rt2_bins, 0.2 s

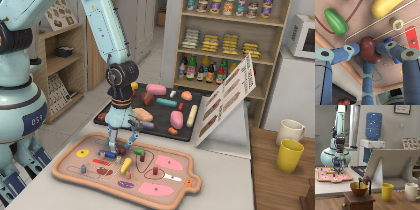R 411 -89 31, -1 0 -100, -90 -45 1, 32, tips 0 -23 146, 21 12 145, -21 12 146. Base. Camera 685 -869 582, -18 88 -43, 97 24 8

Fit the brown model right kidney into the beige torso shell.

0 128 128 125 128 128 128 225 128 128 128 128 128 128 128 128 128 128 128 128
